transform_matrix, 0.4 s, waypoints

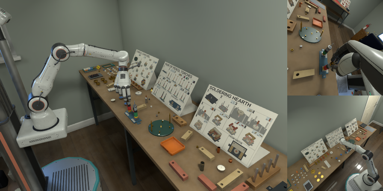R 639 -46 137, 0 1 -100, -32 -95 -1, 12, tips 20 51 176, 34 84 177, 9 84 177, -14 61 80, -32 60 72. Base. Camera 410 -1286 827, 24 85 -48, 95 -30 -7
matrix: 0.947 -0.321 0.001 0.639 -0.321 -0.947 0.005 -0.046 -0.001 -0.005 -1.000 0.137; gripper: 0.012; thumb: 0.020 0.051 0.176; index: 0.034 0.084 0.177; middle: 0.009 0.084 0.177; ring: -0.014 0.061 0.080; little: -0.032 0.060 0.072
base: 0.000 0.000 0.000

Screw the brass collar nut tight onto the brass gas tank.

matrix: 0.914 0.405 0.001 0.639 0.405 -0.914 -0.001 -0.047 0.001 0.001 -1.000 0.139; gripper: 0.024; thumb: 0.021 0.043 0.177; index: 0.034 0.089 0.178; middle: 0.009 0.090 0.178; ring: -0.014 0.058 0.089; little: -0.030 0.057 0.082
